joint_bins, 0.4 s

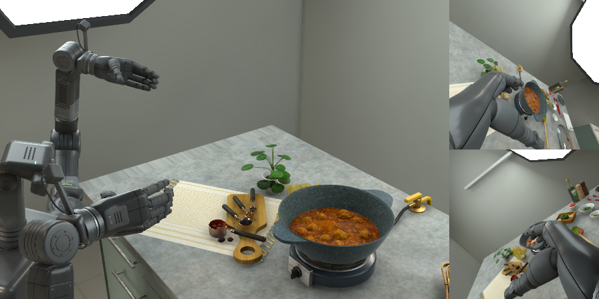R joints 102 33 -21 107 -86 77 -89, 387 -59 430, -18 95 -27, 97 22 13, 96, tips 15 -12 123, 21 106 124, 4 106 125, -13 107 122, -28 104 102. L joints 77 116 10 94 117 -91 101, 214 456 474, 77 -61 -19, -57 -79 21, 96, tips 15 12 123, 21 -106 124, 4 -106 125, -13 -107 122, -28 -104 102. Torso joints 179. Camera 743 -904 949, -19 88 -44, 98 20 -3

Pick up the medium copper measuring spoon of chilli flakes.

128 128 128 128 128 128 128 255 128 128 128 128 128 128 128 128 128 128 128 128 128 128 128 128 128 128 128 128 128 128 223 128 128 128 125 128 128 128 164 116 128 162 123 130 147 134 128
